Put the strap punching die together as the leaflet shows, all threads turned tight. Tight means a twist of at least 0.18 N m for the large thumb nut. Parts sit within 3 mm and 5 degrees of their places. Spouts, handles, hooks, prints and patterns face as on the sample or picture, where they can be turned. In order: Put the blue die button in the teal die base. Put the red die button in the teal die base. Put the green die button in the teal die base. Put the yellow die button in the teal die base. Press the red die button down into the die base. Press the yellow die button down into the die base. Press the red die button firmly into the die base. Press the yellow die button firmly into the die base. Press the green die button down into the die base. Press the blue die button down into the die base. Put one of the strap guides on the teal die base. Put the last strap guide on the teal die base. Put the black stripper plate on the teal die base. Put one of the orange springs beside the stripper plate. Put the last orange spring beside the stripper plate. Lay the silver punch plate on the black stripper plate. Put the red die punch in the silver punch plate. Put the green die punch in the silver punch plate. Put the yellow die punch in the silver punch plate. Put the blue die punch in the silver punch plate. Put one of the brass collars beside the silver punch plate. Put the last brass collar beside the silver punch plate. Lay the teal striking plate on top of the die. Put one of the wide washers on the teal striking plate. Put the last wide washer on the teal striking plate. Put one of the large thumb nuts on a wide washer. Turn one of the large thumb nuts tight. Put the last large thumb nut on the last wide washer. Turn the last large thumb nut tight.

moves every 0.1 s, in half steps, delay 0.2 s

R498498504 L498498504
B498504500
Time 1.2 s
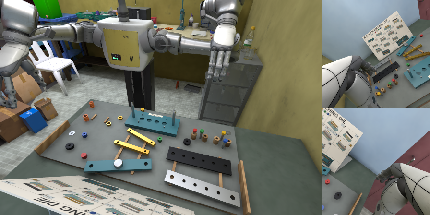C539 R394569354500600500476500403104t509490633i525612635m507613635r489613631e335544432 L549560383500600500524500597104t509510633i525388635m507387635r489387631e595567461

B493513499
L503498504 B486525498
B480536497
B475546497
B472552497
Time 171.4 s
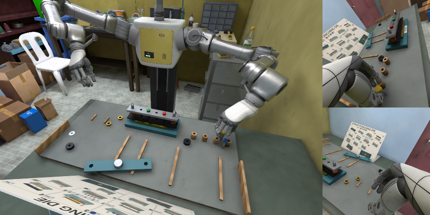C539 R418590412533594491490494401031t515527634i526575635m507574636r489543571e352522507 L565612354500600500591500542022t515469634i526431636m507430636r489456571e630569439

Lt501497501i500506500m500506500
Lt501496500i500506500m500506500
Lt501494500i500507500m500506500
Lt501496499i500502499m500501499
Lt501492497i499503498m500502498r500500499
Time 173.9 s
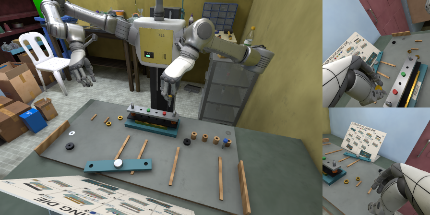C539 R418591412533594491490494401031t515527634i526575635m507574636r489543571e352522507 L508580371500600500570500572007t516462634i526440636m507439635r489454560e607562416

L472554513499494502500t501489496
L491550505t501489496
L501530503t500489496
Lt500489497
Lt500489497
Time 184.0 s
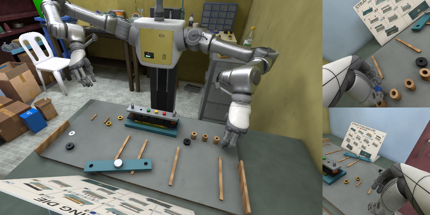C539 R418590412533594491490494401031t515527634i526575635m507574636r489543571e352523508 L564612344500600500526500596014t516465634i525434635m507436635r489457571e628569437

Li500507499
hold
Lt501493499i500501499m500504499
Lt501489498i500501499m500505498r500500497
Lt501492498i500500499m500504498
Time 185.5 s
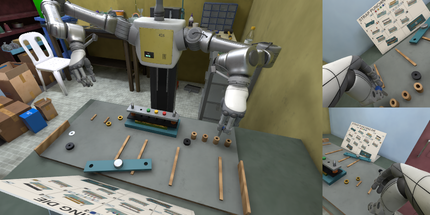C539 R418590412533594491490494401031t515527634i526575635m507574636r489543571e352522508 L555596348500600499526500597007t516463634i526440636m506439636r489456563e625563433

L405482544t501489497r500498499
L403480543t501489496m500507496
L405480544t501489496r500499499
L405482544t501489496
L405482542t501489497
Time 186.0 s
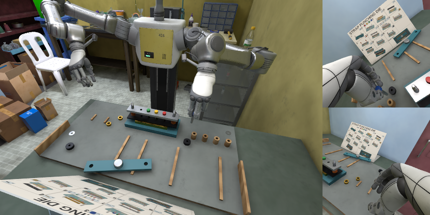C539 R418590412533594491490494401031t515527634i526575635m507574636r489543571e352522508 L529590359501600499526500597007t516463634i526441635m507439636r489454561e613566421

L405482544e423492453
Re500500496 L406480545e416490457
L406480545e413492459
L406480545e407490463
L410488542e417470470
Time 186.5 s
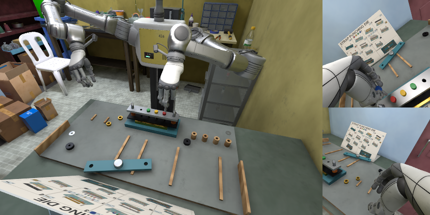C539 R418591412533594491490494401031t515527634i526575635m507574636r489543571e352523508 L506586368501600499526500597007t516463634i526441635m507439635r489454560e594565408

L424504535e433472478
L443524527
L468536516
L490538507
L501524503
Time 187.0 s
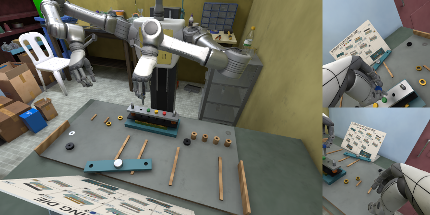C539 R418591412533594491490494401031t515527634i526575635m507574636r489543571e352522508 L481586379501600500526500597007t516463634i526441635m507439635r489454560e574561401

hold
hold
hold
hold
hold
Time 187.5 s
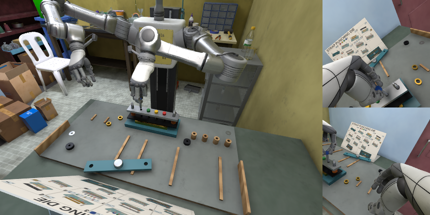C539 R418590412533594491490494401031t515527634i526575635m507574636r489543571e352522508 L480591380501600500526500596007t516463634i526441635m507439635r489454560e573564401

L506500501
hold
L504498500
hold
hold
L501498503496500498500
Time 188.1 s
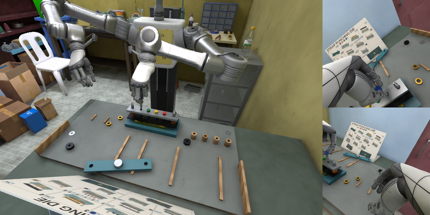C539 R418591412533594491490494401031t515527634i526575635m507574636r489543571e352522508 L480591379501600500526500596007t516463634i526441635m507439635r489454560e573565401

L500500504492500498500
L500502504
L501504503
L502504501
L502506501
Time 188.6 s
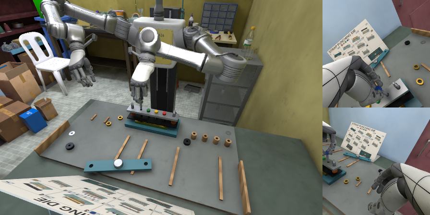C539 R418591412533594491490494401031t515527634i526575635m507574636r489543571e352522508 L480592379501600496526503596007t516463634i526441635m507439635r489454560e573565401

L501508503
L503508504
L504508502
L502510501
L502512501
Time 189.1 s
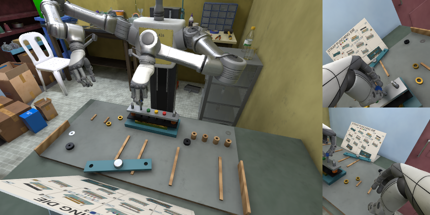C539 R418591412533594491490494401031t515527634i526575635m507574636r489543571e352522508 L480594380501600496526503596007t516463634i526441635m507439635r489454560e573566401

L502516501
L502522501
L502526501
L501524503
L503518504
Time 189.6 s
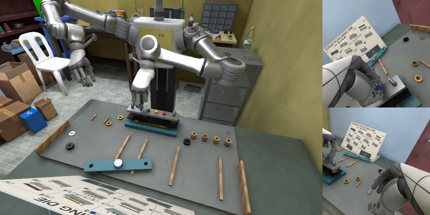C539 R418591412533594491490494401031t515527634i526575635m507574636r489543571e352522508 L480599379501600496526503596007t516463634i526441635m507439635r489454560e573569401

L504508502
hold
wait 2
Rt500501500i500499500 Lt501494498i499502499m499504498
Lt500499500i500500501m500501500
Lt500501500i500499500m500499500
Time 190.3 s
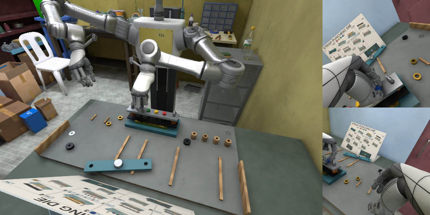C539 R418591412533594491490494401031t515527634i526575635m507574636r489543571e352522508 L480602379501600496526503596007t516463634i526441635m507439635r489454560e574572402

hold
Lt500502500i500499499m500499499
hold
Lt499506500i500495500m500495500r500500501
Lt498510500i500489500m500491500r500502505
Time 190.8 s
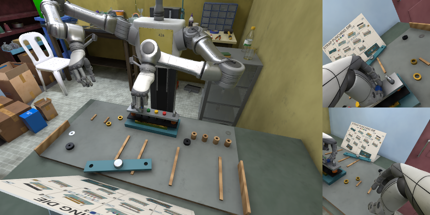C539 R418591412533594491490494401030t515528634i526574635m507574636r489543571e352522508 L480602379501600496526503596010t516464634i526439635m507437636r489454560e574572402

Lt498511501i499490500r500503507
Li499495500m500496500r500503507
Lt500499500r500501506
Lt501496500m500501500r500500504
Lt501495500r500500503
